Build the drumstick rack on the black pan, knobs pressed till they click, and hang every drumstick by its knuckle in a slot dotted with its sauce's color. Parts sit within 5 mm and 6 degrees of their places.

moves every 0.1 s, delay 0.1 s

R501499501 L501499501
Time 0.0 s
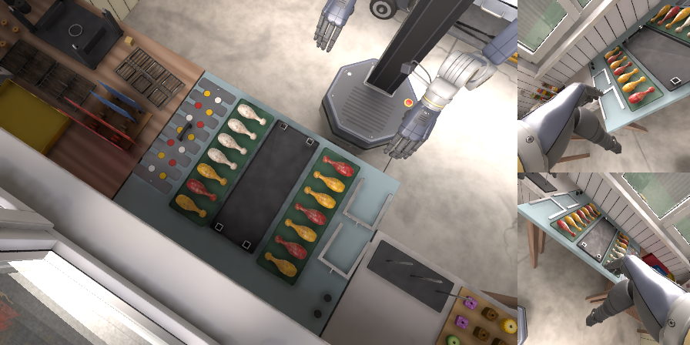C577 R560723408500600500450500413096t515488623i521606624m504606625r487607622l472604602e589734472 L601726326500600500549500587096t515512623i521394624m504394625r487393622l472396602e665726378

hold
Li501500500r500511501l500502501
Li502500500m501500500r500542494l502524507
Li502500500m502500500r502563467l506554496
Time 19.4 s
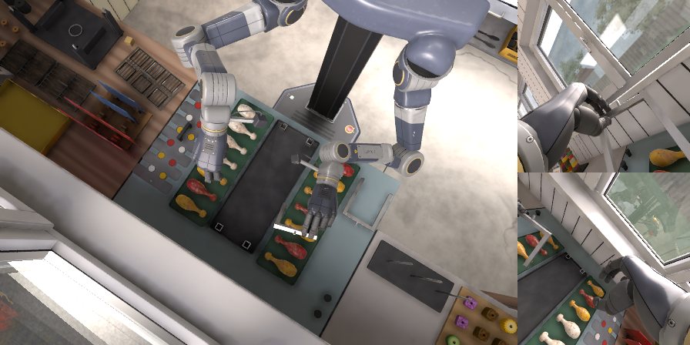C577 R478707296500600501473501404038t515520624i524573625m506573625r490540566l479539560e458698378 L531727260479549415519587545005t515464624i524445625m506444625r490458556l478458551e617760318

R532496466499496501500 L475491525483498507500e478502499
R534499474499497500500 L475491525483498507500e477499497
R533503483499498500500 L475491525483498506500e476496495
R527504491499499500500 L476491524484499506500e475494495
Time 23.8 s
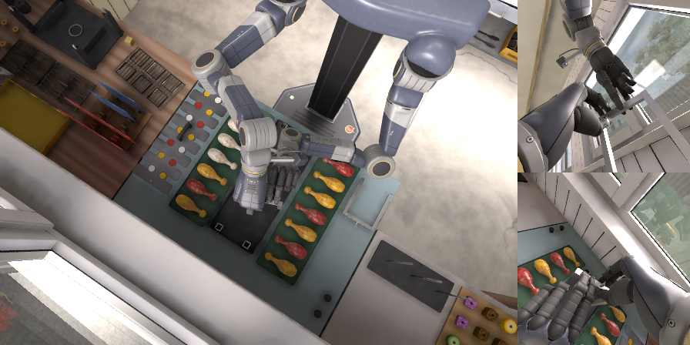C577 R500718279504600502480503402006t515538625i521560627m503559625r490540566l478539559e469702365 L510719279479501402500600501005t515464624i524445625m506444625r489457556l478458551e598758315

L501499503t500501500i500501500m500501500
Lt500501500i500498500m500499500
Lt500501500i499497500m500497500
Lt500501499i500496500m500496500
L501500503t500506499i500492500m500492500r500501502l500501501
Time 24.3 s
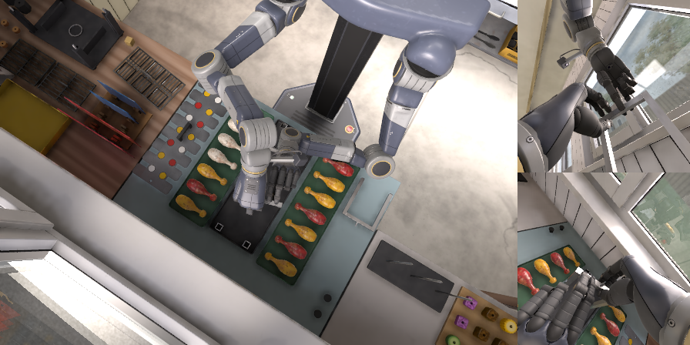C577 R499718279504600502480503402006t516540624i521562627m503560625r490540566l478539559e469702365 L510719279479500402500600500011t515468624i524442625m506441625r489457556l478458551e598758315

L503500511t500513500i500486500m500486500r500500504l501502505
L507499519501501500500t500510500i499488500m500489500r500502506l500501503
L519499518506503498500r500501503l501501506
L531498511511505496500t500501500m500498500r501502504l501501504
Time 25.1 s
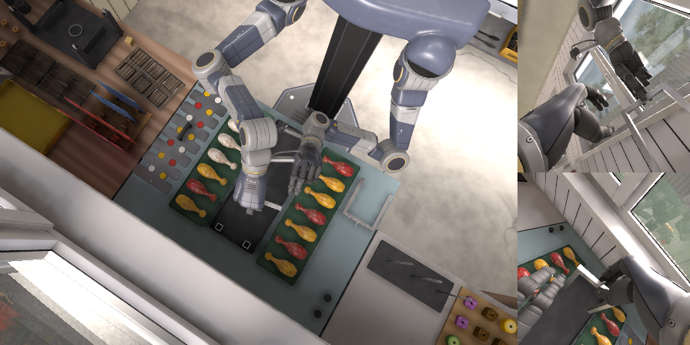C577 R500718279504600502480503402006t517540624i521562627m503560625r490540566l478539559e469702365 L528719284470526408510597524036t515479624i524428625m506428625r490460565l478461559e619765324

L536496490516507495500e533497508
L534497491514507496500r500500501e531492504
L526498493511505496500
L517499495508503497500
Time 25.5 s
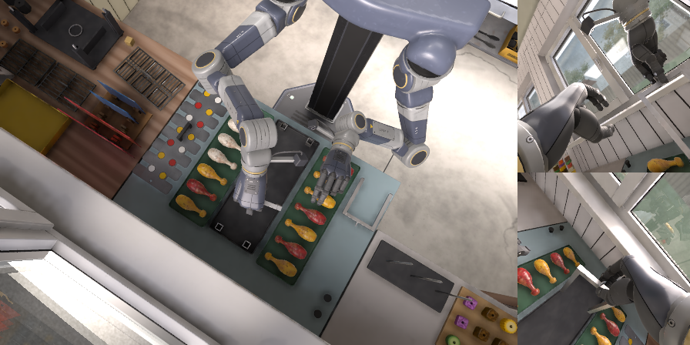C577 R500718279504600502480503402006t517540624i521562627m503560625r490540566l478539559e469702365 L544718279464549421522587545036t515479624i524428625m506428625r490460566l478461559e632763326

L508499498505502499500
hold
hold
hold
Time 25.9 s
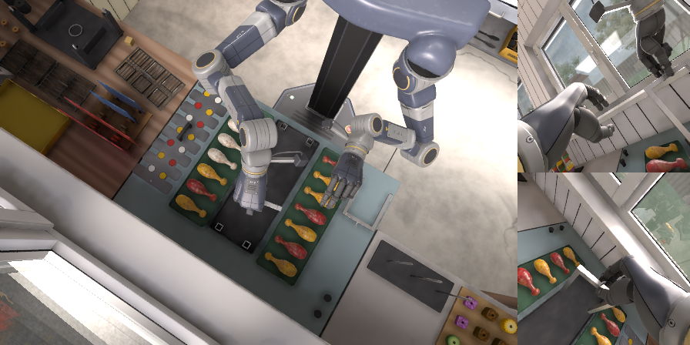C577 R500718279504600502480503402006t517540624i521562627m503560625r490540566l478539559e469702365 L546718278462553424523585548036t515479624i524428625m506428625r490460566l478461559e634761325

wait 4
L500500502
hold
hold
R493502495499502500500 L505504499502500498500
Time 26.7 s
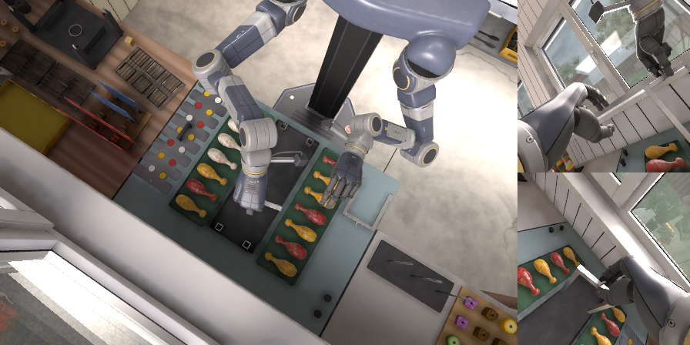C577 R499718279504600502479503402006t517540624i521562627m503560626r490540566l478539559e469702365 L546719279463554424524584548036t515479624i524428625m506428625r490460566l478461559e634761326

R485507488497504501500 L511511497506501496500
R476513479496505501500 L518518495510501495500
R470517473494507501500e502506498 L523524493512501493500e526492509
R466518470493508501500e503506497 L526528491514501492500e531488509
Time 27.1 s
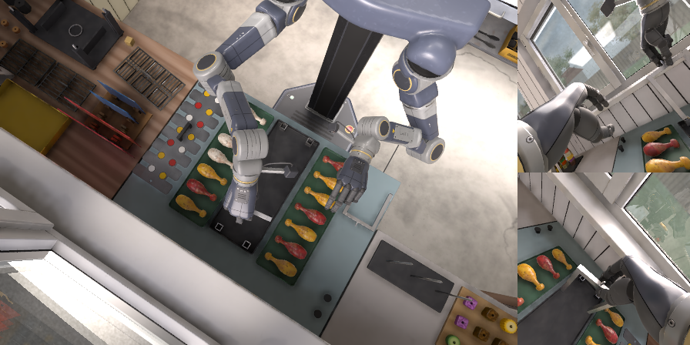C577 R488725268503600495470496405006t517540624i521562627m503560625r490540566l478539559e470705365 L555729276467568434532573560036t515479624i524428625m506428625r490460566l478461559e642760329

R465519470493508502500e506507495 L528529491515501492500e531485509
R472524476495506502500 L528529491515502492500
R481527483496504501500 L527529490516502491500
R490524492497503500500 L527529490516501491500
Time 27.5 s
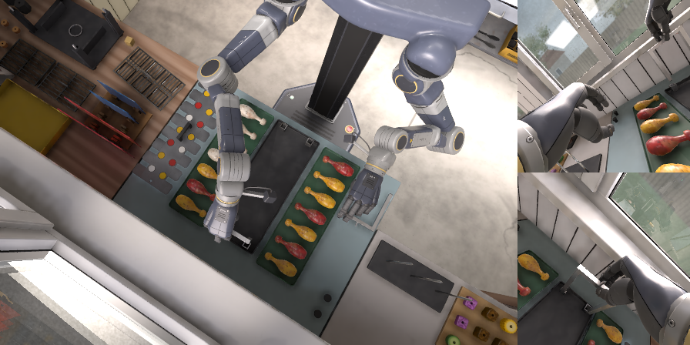C577 R477734258500599489463490408006t517540624i521562627m503560626r490540566l478539559e472709363 L566741272475583451540555573036t515479624i524428625m506428625r490460566l478461559e656753333

R496520499 L527530491515501492500
R499516501 L527530491515502492500
R500514502 L527530491516502492500
R501514502 L526530490516501492500e513479496
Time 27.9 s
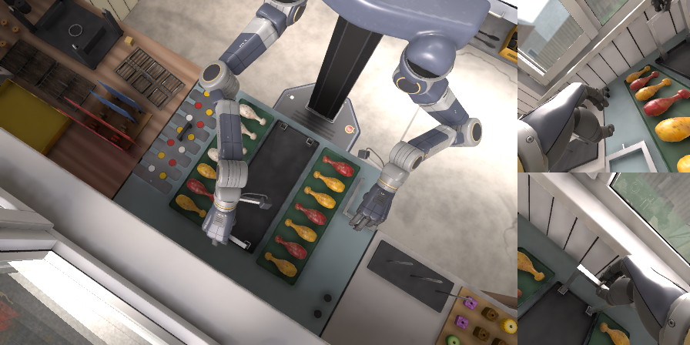C577 R476743257500599488462489408006t517540624i521562627m503560626r490540566l478539559e472714364 L578755268485595473548531582036t515479624i524428625m506428625r490460566l478461559e664745336

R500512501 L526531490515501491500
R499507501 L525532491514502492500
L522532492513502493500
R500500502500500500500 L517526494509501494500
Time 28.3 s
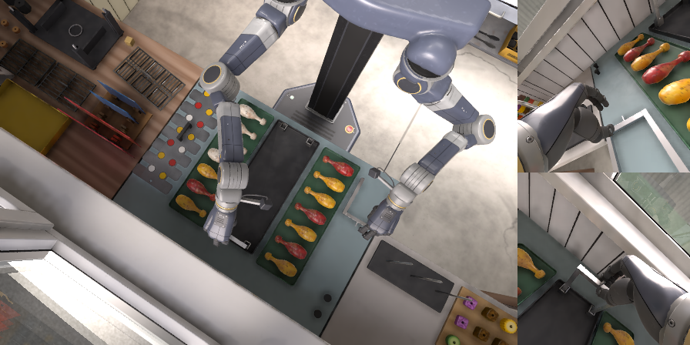C577 R477746257500599488462489408006t517540624i521562627m503560625r490540566l478539559e472715364 L591772264498600496552504585036t515479624i524428625m506428625r490460566l478461559e667739334

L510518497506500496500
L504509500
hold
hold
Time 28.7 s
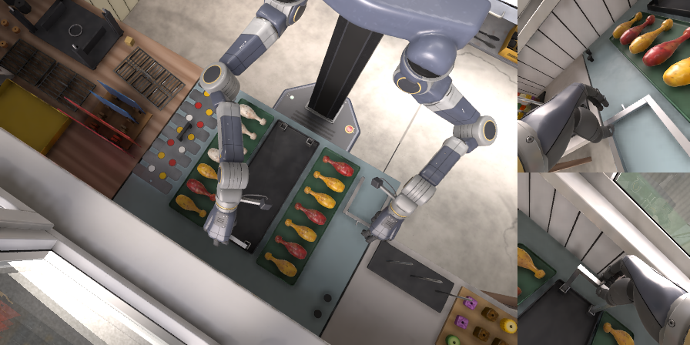C577 R477746257500599488462489408006t517540624i521562627m503560625r490540566l478539559e472715364 L593775263500600500552500585036t515479624i524428625m506428625r490460566l478461559e667739334

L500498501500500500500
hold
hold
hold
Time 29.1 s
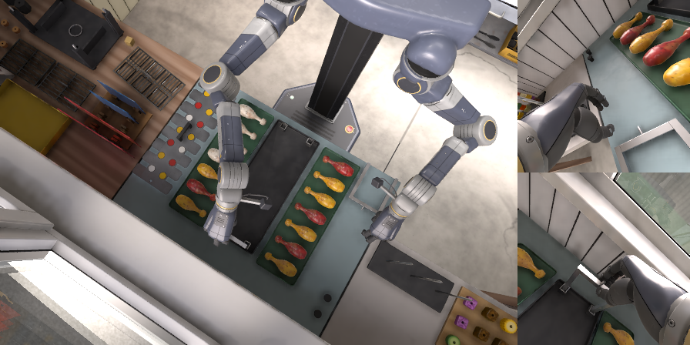C577 R477746257500599488462489408006t517540624i521562627m503560625r490540566l478539559e472715364 L593775263500600500552500585036t515479624i524428625m506428625r490460566l478461559e667739334

hold
L502495508
L506492515e508496509
L510494523e511498519
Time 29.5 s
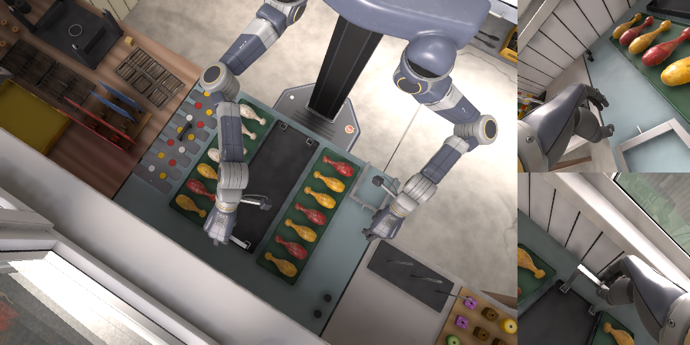C577 R477746257500599488462489408006t517540624i521563627m503560625r490540566l478539559e472716364 L594774266500600500552500585036t515479624i524428625m506428625r490460566l478461559e669738336

L512499528e510502527
L510504525
L507506517
L503504509
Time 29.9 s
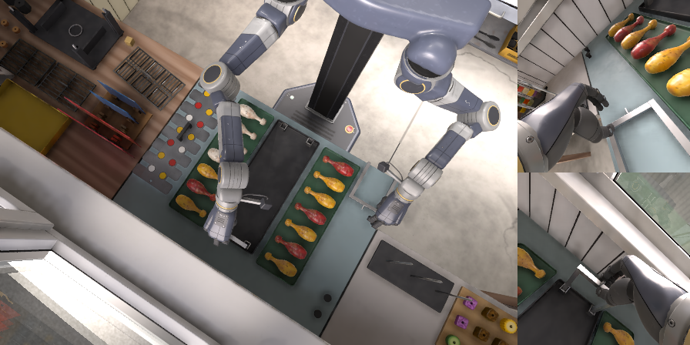C577 R477746257500599488462489408006t517540624i521563627m503560625r490540566l478539559e472716364 L599775276500600500552500585036t515479624i524428625m506428625r490460566l478461559e672740347

hold
hold
hold
hold
R500501502t498502499i500493498m501494497 L501506502t500496500i500505500m500505500
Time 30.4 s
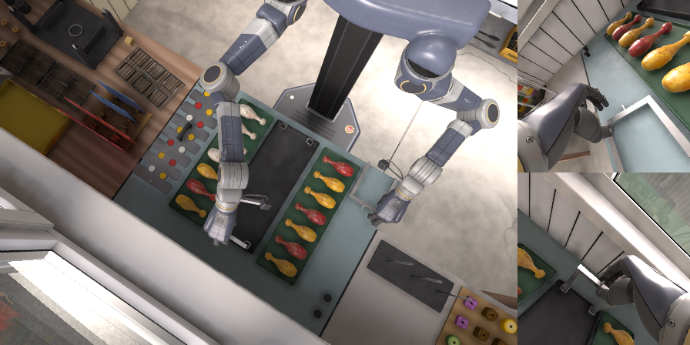C577 R477746257500599488462489408006t517540624i521563627m503560625r490540566l478539559e472715364 L599775277500600500552500585036t515479624i524428625m506428625r490460566l478461559e672740348

Rt500501500i500499500m500499500 L501512503
Rt500499500i500502500m500502500 L501513504t500496500i500505500m500505500
Rt500499499i499504500m499504500 L500512504t500496500i500505500m500505500
R499501501t500498499i499504500m499504500 L500507503i500505500m500505500
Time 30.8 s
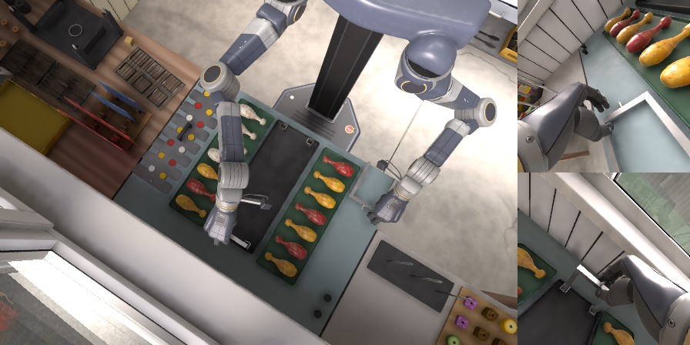C577 R477746257500599488462489408010t517538625i520565627m502562625r490540566l478539559e472716364 L599781278500600500552500585025t515474624i524434626m506434625r490460566l478461559e671743351

R499498501t499491500i500506499m500508500 Lt500497500i500505500m500505500
R500489502t499483500i502510498m502514500 L500501502500501500500t500496500i500506500m500505500
R501477502i503508498m503510500 Lt500496500i500506500m500505500
R501463504t499491500i503504499m503504500e499479497 Lt500496500i500506500m500505500
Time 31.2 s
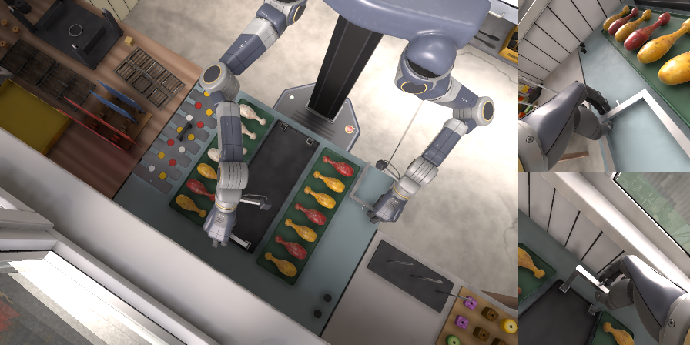C577 R476744258500599488462489408031t516526624i521572626m503572625r490540566l478539559e472714364 L599781278500600500553501585017t515471624i524439626m506440626r490460566l478461559e671743352

R503455508501499500500m502499500 Lt500496500i500507499m500505500
R509456520502496500500i501499500 Lt500496500i500508499m500505500
R515462533504494500500 Lt500501500i500507499m500501499
R516466539504494501500m501500500 Lt501488497i498506498m500506497r500500499
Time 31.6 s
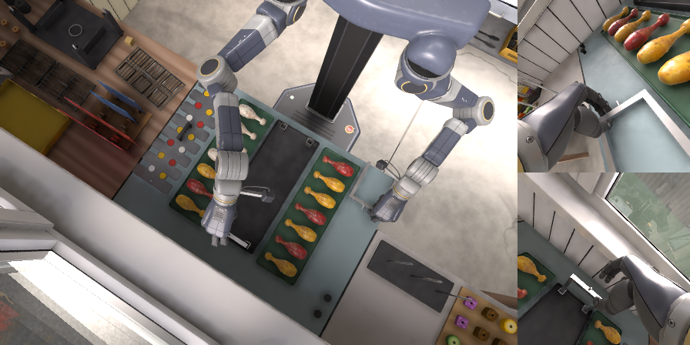C577 R479726264500599490466491407038t515520624i524574625m506573625r490540566l478539559e469705366 L599781278499600500553501585009t515468625i525444626m506444626r490460566l478461559e671743352

R518467540505494501500e488484512 Lt504465483i495516492m499516490r500500498l500500498
R520468540505494500500e491482509 Lt508448465i493525485m498524484r500500497l501500497
R522470537505494500500e495485506 L500500500t510446459i494529482m499527481r500500497
R529479527504495500500e501488500 L498497495498500501500t511447460r500500497l501499497
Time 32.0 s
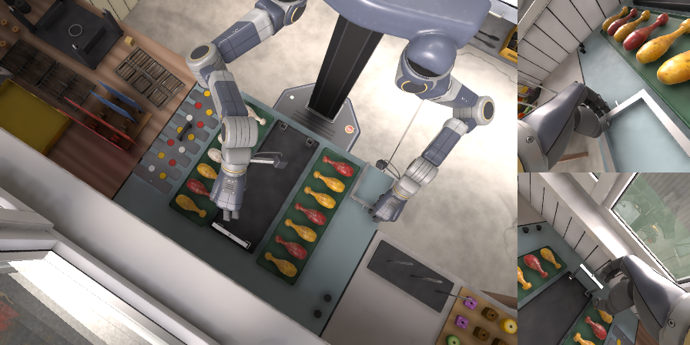C577 R488711281500600496474496403038t515520624i524574625m507573625r490540566l478539559e465699370 L599781278500600500553500585005t515465624i523445625m504446624r490460564l479461557e671743351

R535489515503496500500 L495493491495500503500t509448461r500500497
R532498506 L493490489494500504500t509448461i493530482r500500497l500500498
R523502501 L492488489493500504500r500500497l500500498
R512502500 L490485487492500504500
